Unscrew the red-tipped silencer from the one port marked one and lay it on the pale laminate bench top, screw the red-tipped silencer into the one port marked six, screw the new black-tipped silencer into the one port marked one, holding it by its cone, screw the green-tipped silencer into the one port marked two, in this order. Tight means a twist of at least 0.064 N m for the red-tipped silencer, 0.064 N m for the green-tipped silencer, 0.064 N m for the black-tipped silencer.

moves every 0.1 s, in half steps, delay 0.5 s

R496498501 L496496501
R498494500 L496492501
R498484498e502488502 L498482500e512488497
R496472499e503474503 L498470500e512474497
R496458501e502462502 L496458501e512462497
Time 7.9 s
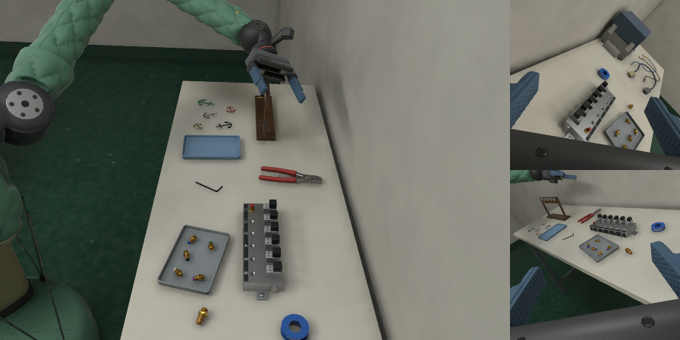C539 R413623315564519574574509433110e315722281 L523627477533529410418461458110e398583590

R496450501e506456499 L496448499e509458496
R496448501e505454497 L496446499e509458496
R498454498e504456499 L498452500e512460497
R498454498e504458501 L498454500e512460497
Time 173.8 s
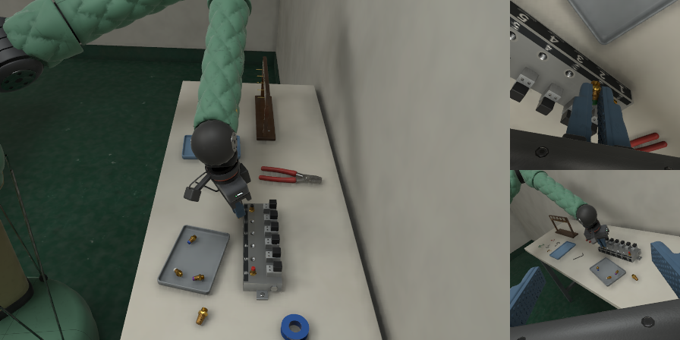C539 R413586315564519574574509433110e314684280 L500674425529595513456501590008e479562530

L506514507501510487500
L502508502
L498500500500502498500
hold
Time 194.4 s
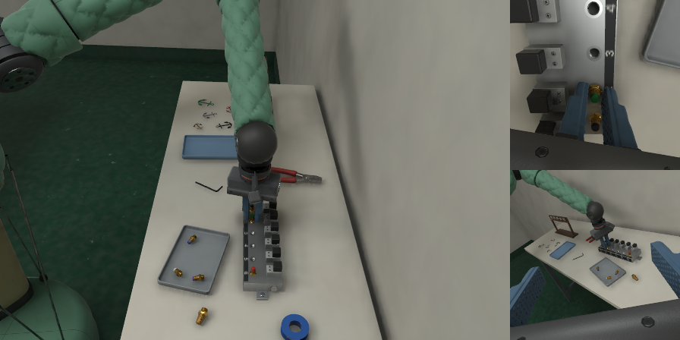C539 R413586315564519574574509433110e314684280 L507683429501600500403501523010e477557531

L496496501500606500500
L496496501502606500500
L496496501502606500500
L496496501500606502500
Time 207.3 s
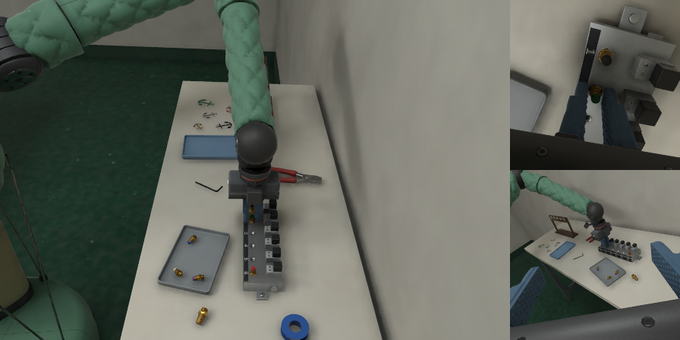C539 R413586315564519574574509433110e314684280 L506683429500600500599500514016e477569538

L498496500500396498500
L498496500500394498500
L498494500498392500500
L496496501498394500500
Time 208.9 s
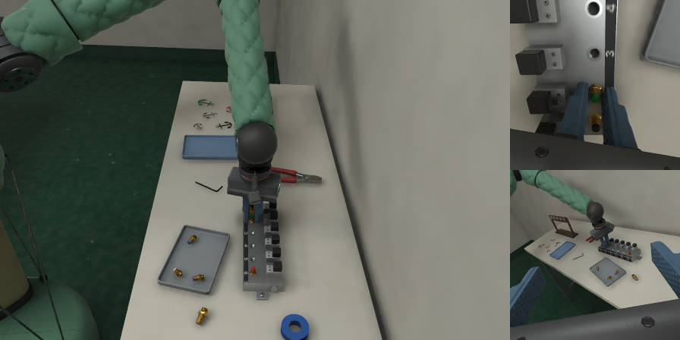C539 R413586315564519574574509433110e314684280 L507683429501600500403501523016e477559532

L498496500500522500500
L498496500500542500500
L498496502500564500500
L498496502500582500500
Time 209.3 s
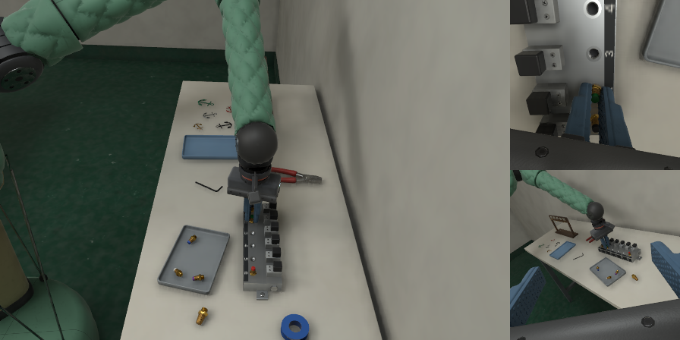C539 R413586315564519574574509433110e314684280 L507683429500600500403500524009e477559532

L498496500500596500500
L498496500500604500500
L498496500500604498500
L498496500500604498500
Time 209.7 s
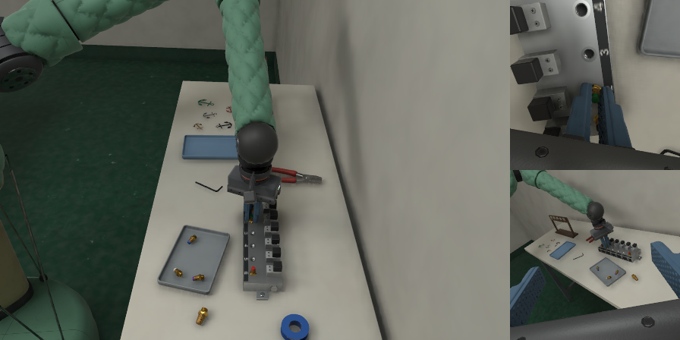C539 R413586315564519574574509433110e314684280 L507683429500600500408500540009e477560533

L498496502500604500500
L498496502500604500500
L498496500500606500500
L498496500502604498500
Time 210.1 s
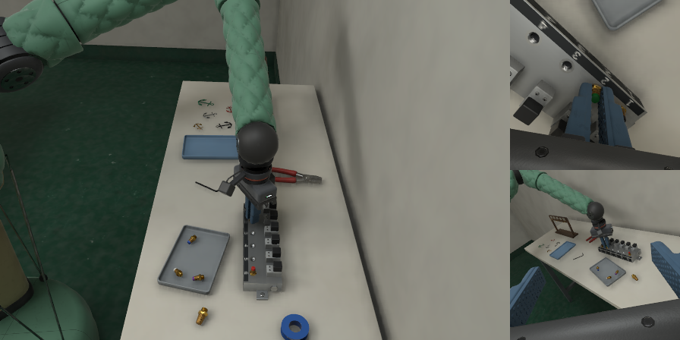C539 R413586315564519574574509433110e314683280 L507683429500600500456500590009e477564535

L498496502500604498500
L498496502500606500500
L498496502500604500500
L498496502500608498500
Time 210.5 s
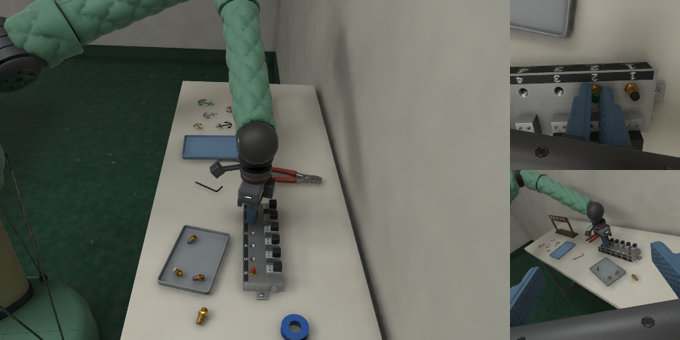C539 R413586315564519574574509433110e314684280 L507683429500600500534501594009e477567537

L498496502502608498500
L498496502502604498500
L498496500500604500500
L498496502500604500500
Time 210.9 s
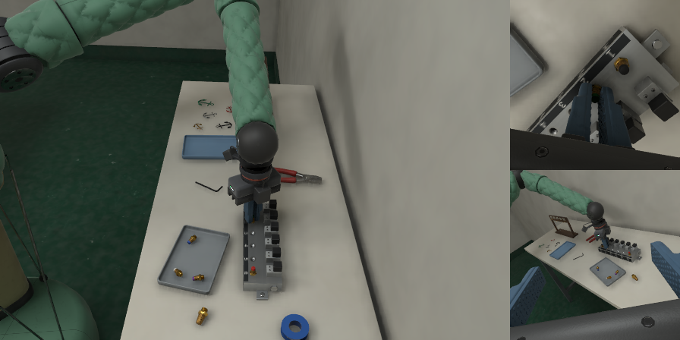C539 R413586315564519574574509433110e314684280 L507683429500600500591501541009e477570539

L498496502500606498500e508506488
L498496502500606498500
L498496502500604498500
L498496502502606498500
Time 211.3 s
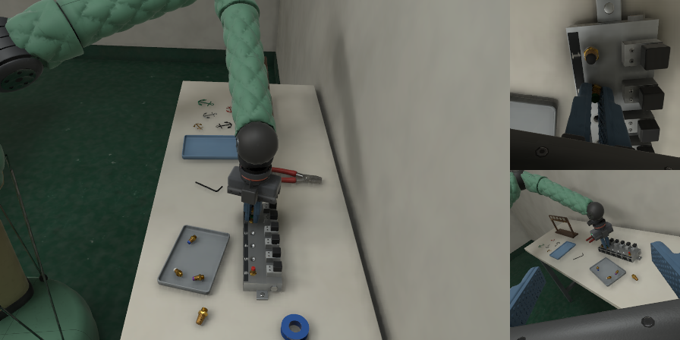C539 R413586315564519574574509433110e314683280 L507683429500600500592500461009e477571539

L498496502502604498500e509502484
L498496502500604500500
L498496502500606500500
L498496502500606498500
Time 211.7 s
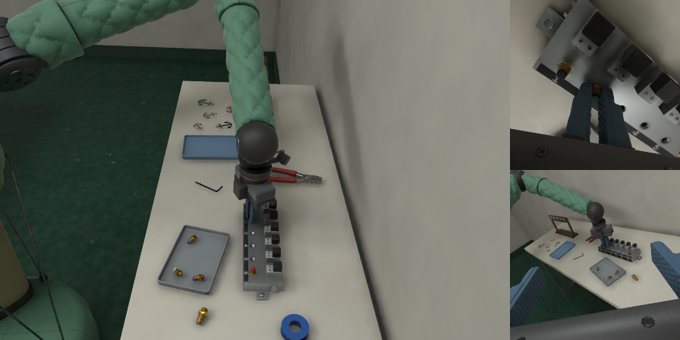C539 R413586315564519574574509433110e314683280 L507683429500600500546500411009e477573541

L498496500500586498500
L498496502500542500500
hold
hold
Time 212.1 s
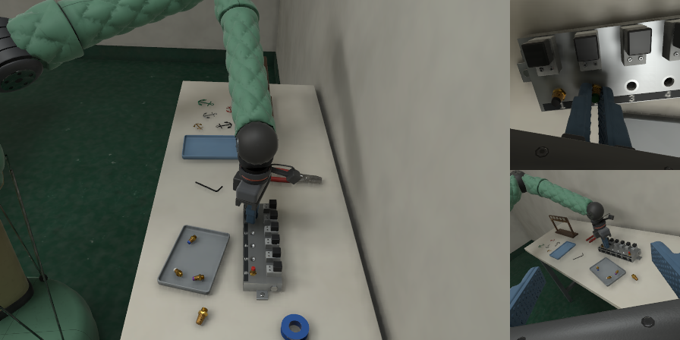C539 R413586315564519574574509433110e314684280 L507683429500600500458500409009e477575541

hold
L498496502502500498510
L498496502502500498507
hold
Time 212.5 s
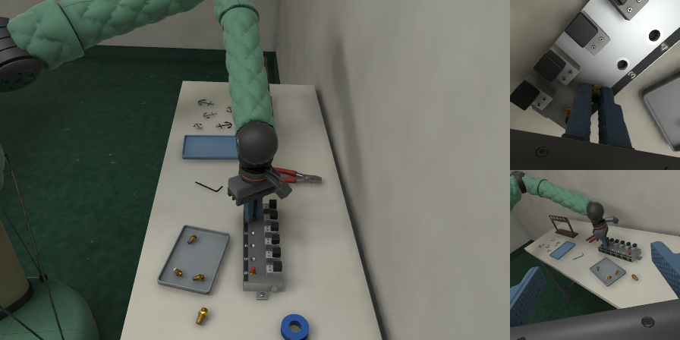C539 R413586315564519574574509433110e314684280 L507683429500600499415499448009e477576542

L498496500500498500500
L496496501500492500500
L496496501500480500500
L496496501500460500500
L498496500500438500500e508492482
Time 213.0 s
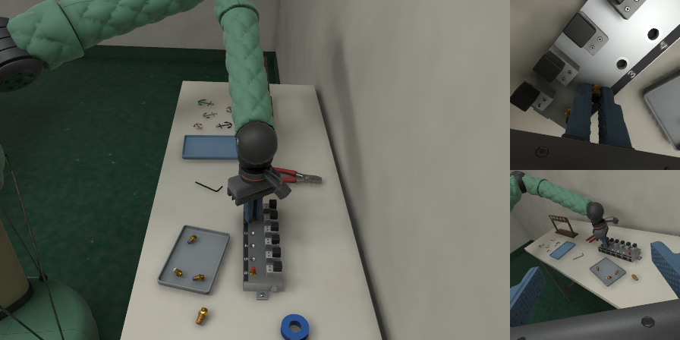C539 R413586315564519574574509433110e314684280 L507683429500600500414500449017e477575541

L498496500500420500500
L496496501500406500500
L496496501500394500500e508494482
L498496500500392500500
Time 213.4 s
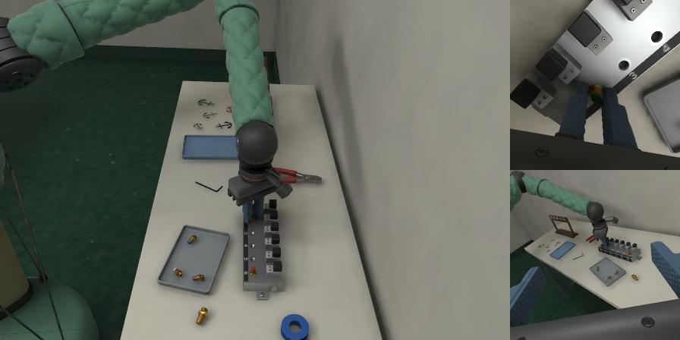C539 R413586315564519574574509433110e314684280 L507683430500600500418500443016e477575541

L498496502500392500500
L498496500500390500500
L496496501500394500500
L496496501502392500500
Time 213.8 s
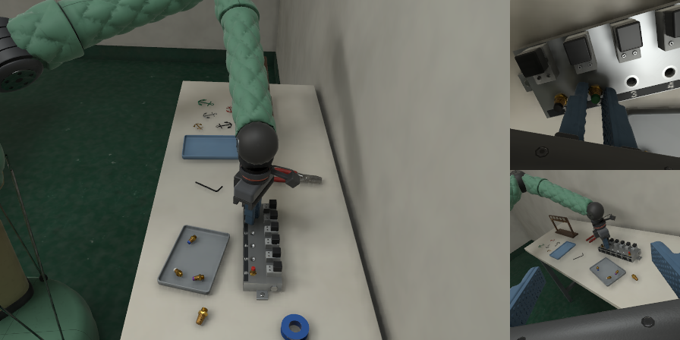C539 R413586315564519574574509433110e314684280 L507684430500600500454500411016e477574541

L496496501502394500500
L498496500500392500500e507492484
L498496502500392500500
L498496502500390500500
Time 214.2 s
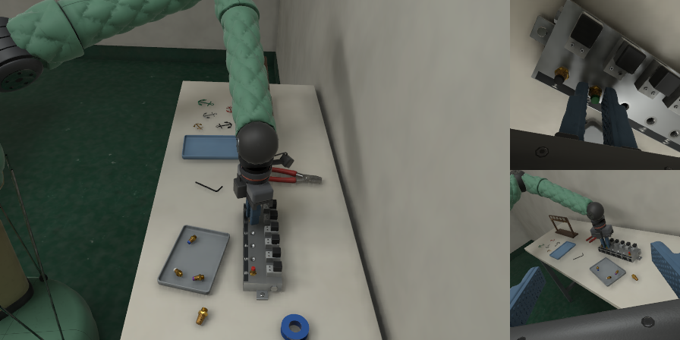C539 R413586315564519574574509433110e314684280 L507684430500600499534500406016e477573541

L498494500500394500500
L496496501500392500500
L496496501500390500500
L498496500500394500500
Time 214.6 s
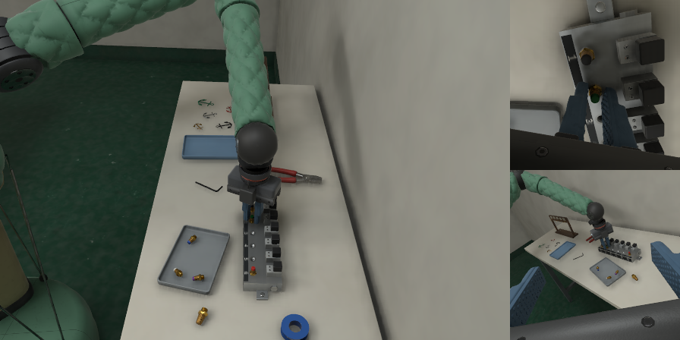C539 R413586315564519574574509433110e314684280 L507683429500600500595500470016e477571539

L498496500500392500500e508488480
L496496501500390500500
L496496501500392500500
L496496501500392500500
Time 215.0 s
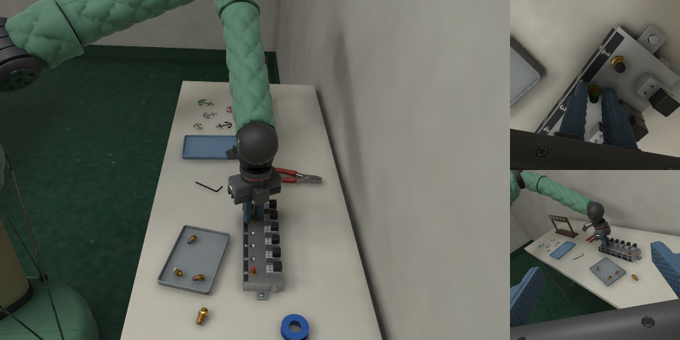C539 R413586315564519574574509433110e314684280 L507684430500600500586500551016e477569538

L498496500500392500500
L498496500500392500500
L498496502500392498500
L498494500500392498500
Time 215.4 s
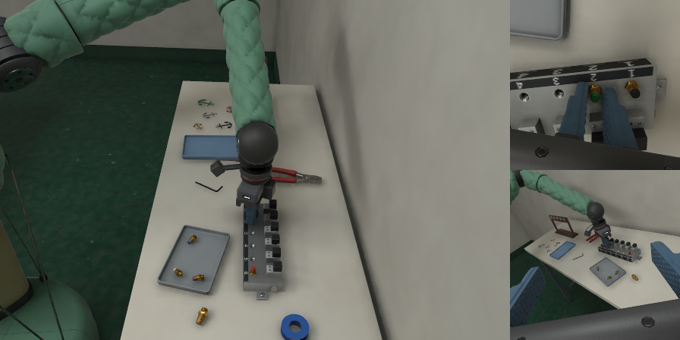C539 R413586315564519574574509433110e314683280 L507683429500600500522500598016e477567537

L496494501500390500500
L496496501500406500500
L498496500500448500500
hold
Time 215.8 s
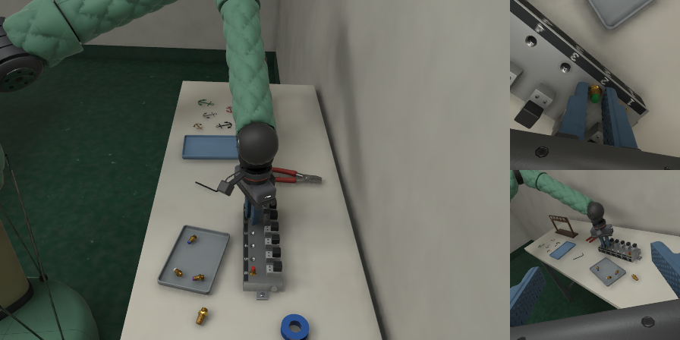C539 R413586315564519574574509433110e314683280 L507684429500600500443500582016e477563534

hold
L497498503500502500484
hold
L496496501500514500500
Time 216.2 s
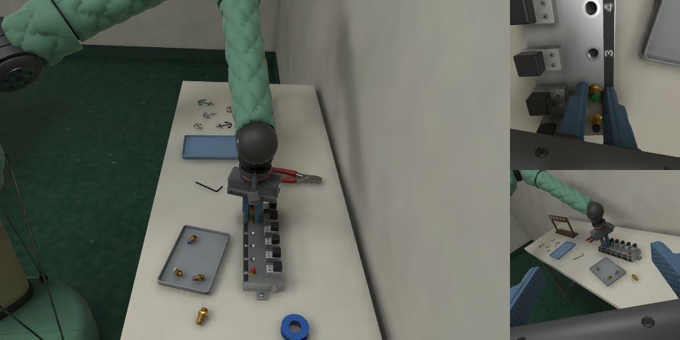C539 R413586315564519574574509433110e314683280 L507683429500600500402500518016e477559532

L496496501500530500500
L496496501500550500500
L496496501500570500500
L496496501500586500500
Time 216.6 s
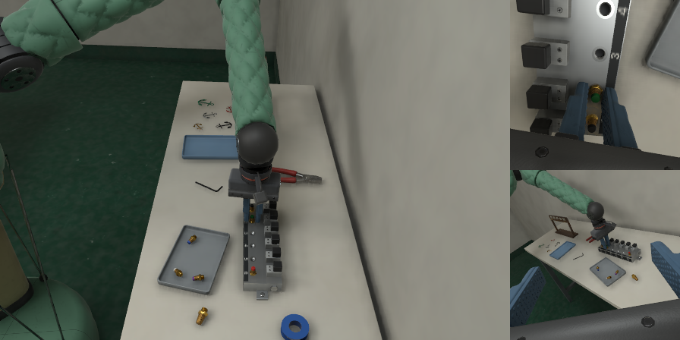C539 R413586315564519574574509433110e314683280 L507683430500600500401500511016e477558532

L496496501500600500500
L496496501500608500500
L496496501500612500500
L496496501500610500500
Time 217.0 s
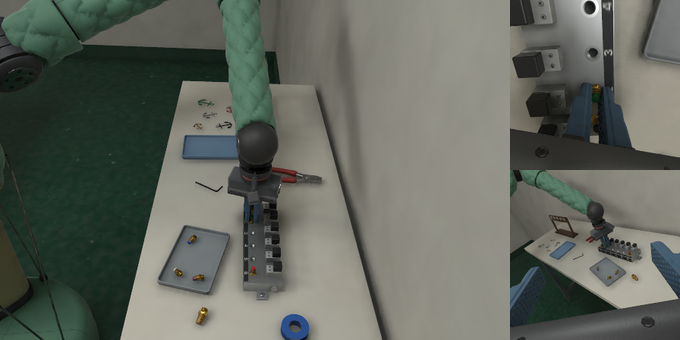C539 R413586315564519574574509433110e314683280 L507684430500600500406500533009e477560533

L496496501500610500500
L494496501500608500500
L494496501500610500500
L495496503500610500500
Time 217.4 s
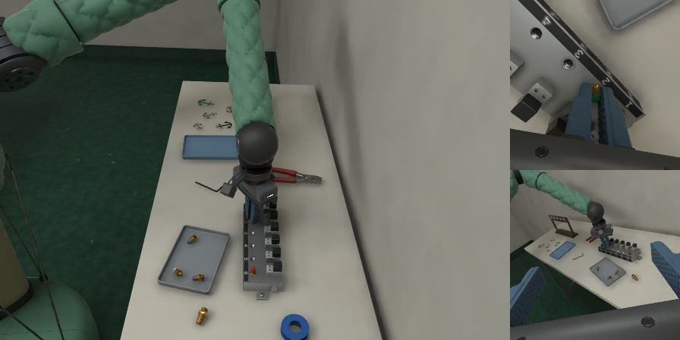C539 R413586315564519574574509433110e314683280 L507684430500600500451500587009e477564535

L495496503502608500500
L497496503502608500500
L497496503502610502500
L497496503502608502500
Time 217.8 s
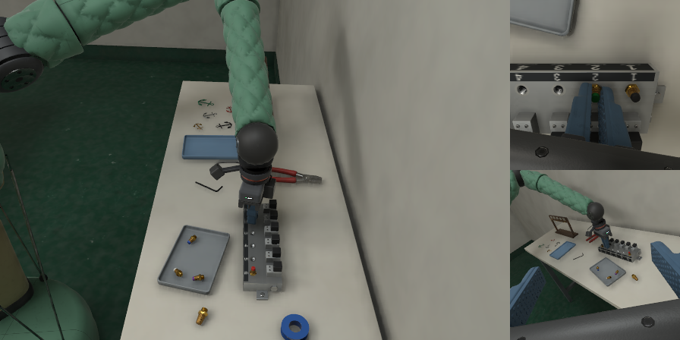C539 R413586315564519574574509433110e314683280 L507684429500600500531500595009e477567537

L497496503502610500500e509510492
L497496505500608500500
L497496505500606500500
L499496504502608500500
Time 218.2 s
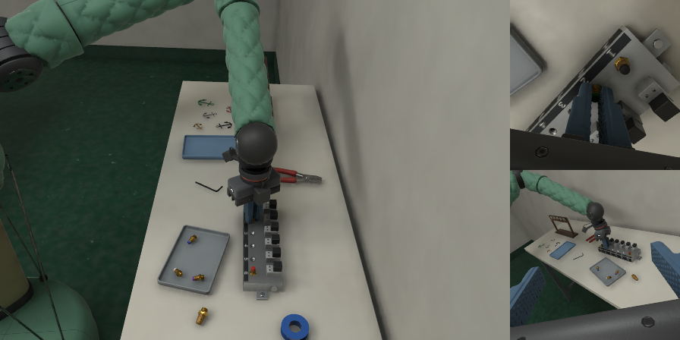C539 R413586315564519574574509433110e314683280 L507684429501600499591500541009e477569538

L498496502502608500500
L498496502502610498500
L498496502500604498500
L498496502500588500500
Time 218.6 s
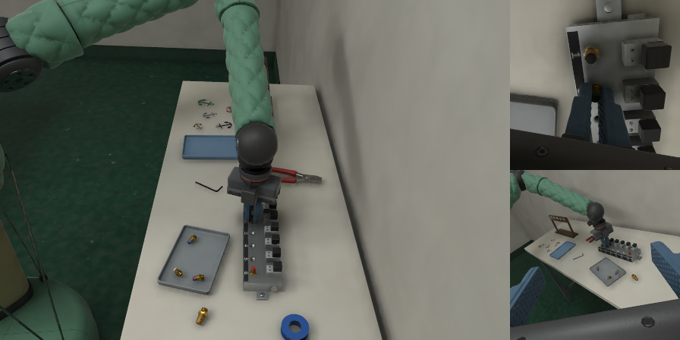C539 R413586315564519574574509433110e314683280 L507684429500600500595500470009e477573540

L498496502500566500500
L498496502500548500500
L498496502500534500500
L498496502500524498500
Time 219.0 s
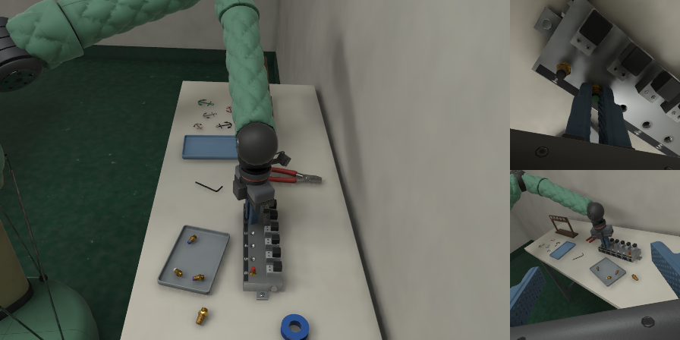C539 R413586315564519574574509433110e314683280 L506684429500600500534500406009e477573540

L498496502500518498500
L498496502502512500500
hold
hold
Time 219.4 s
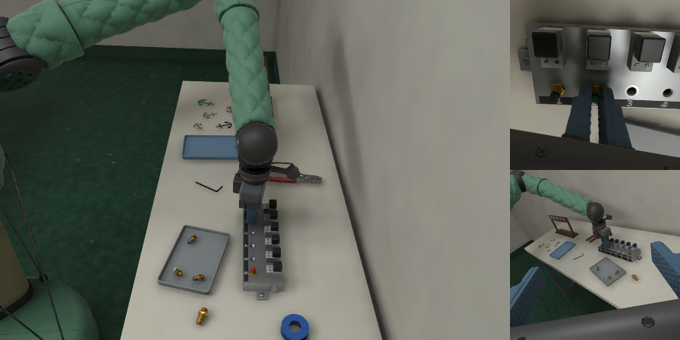C539 R413586315564519574574509433110e314683280 L506684429500600500481500402009e477574541

L498496502500526500500
L498496502500554500500e508504488
L498496502500566498500
L498496500500562498500
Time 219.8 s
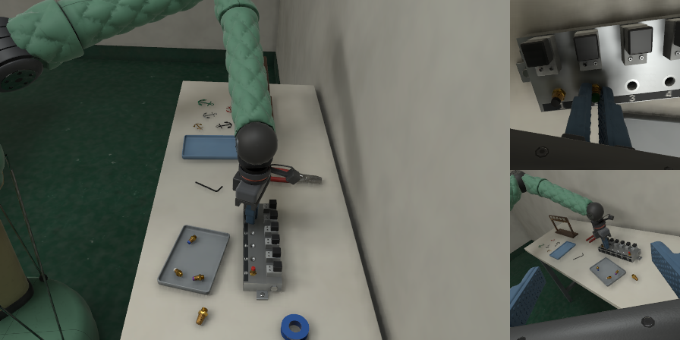C539 R413586315564519574574509433110e314683280 L506684430500600500467500406009e477574541

L498498500500538500500
hold
hold
hold
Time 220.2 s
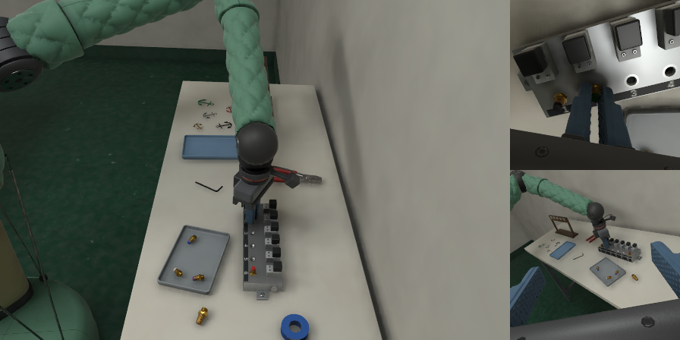C539 R413586315564519574574509433110e314683280 L506684430500600500448500414009e477575541

L498498502500500500513
hold
hold
L496496501
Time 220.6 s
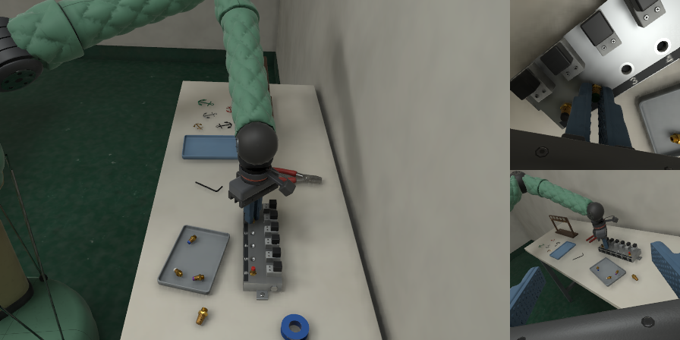C539 R413586315564519574574509433110e314683280 L506684430500600500426500433009e477576541

hold
hold
hold
L498478500
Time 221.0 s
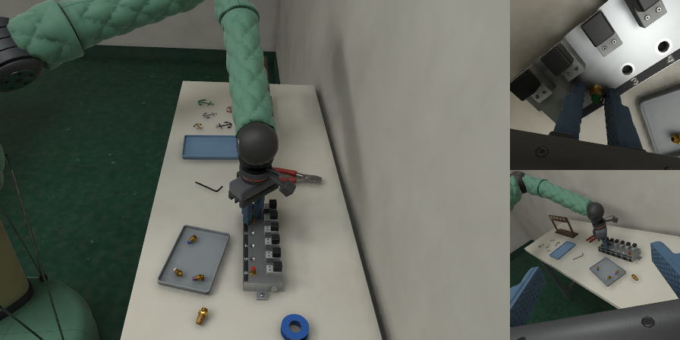C539 R413586315564519574574509433110e314684280 L507684430500600500425500433022e477576541

L498454500
L496426501497492497500
L496404501495480495500
L496406501492462490500
L498420500488448484500e484518528
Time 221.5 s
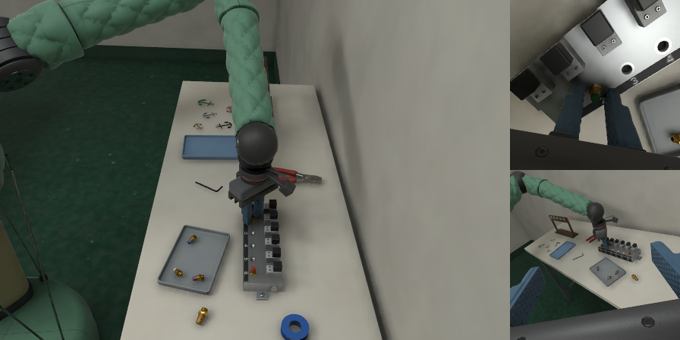C539 R413586315564519574574509433110e314683280 L506684430500600500425500433022e477576541

L498438500488444482500e488516521
L498454502490448484500e493498508
L498470500496462489500e501484494
L496480501498478492500e504482489
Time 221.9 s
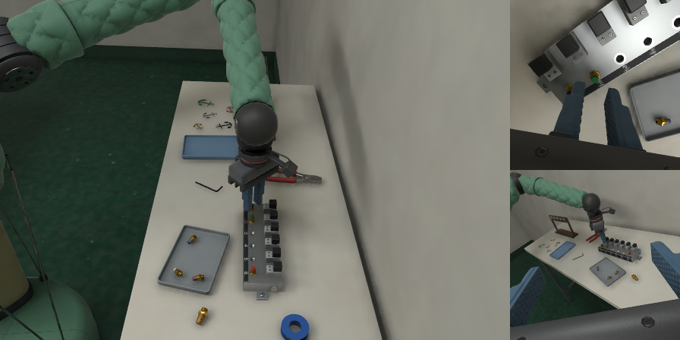C539 R413586315564519574574509433110e314683280 L506670430502600498430500428022e473576548

L496488501499490496500
hold
hold
hold
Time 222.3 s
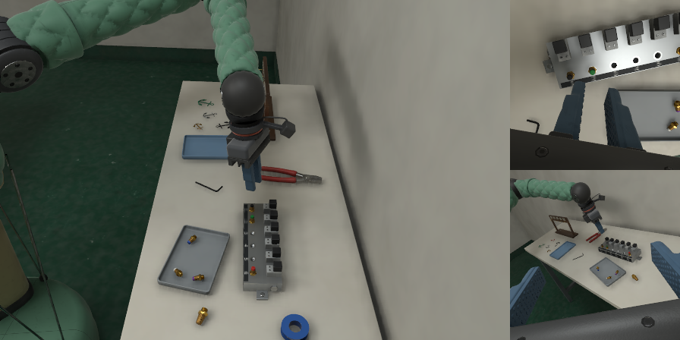C539 R413586315564519574574509433110e314683280 L507657429514599493459499409022e469581555

hold
hold
hold
hold
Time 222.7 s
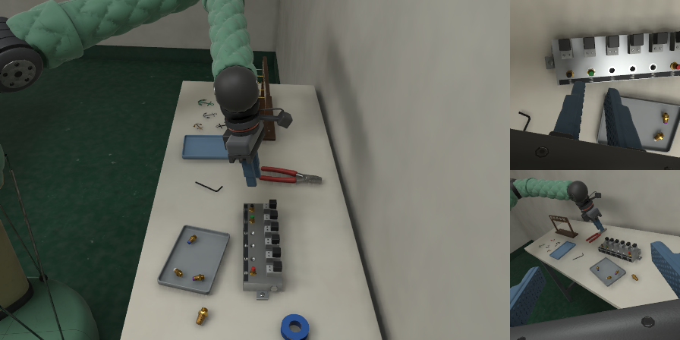C539 R413586315564519574574509433110e314683280 L506654429520598494473499404022e469581555

hold
hold
hold
hold
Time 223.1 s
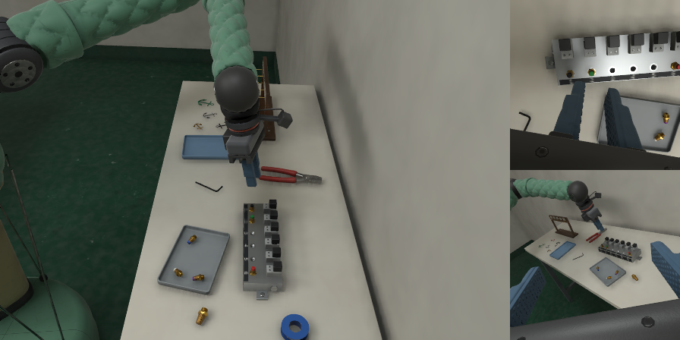C539 R413586315564519574574509433110e314683280 L506654430520598494473499404022e469581555

hold
hold
hold
hold
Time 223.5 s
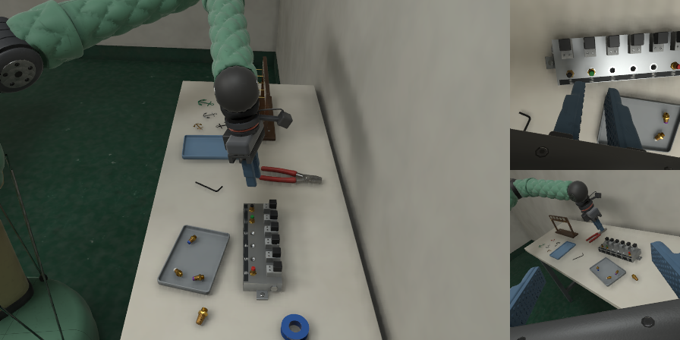C539 R413586315564519574574509433110e314683280 L506654430520598494473499404022e469581555

done
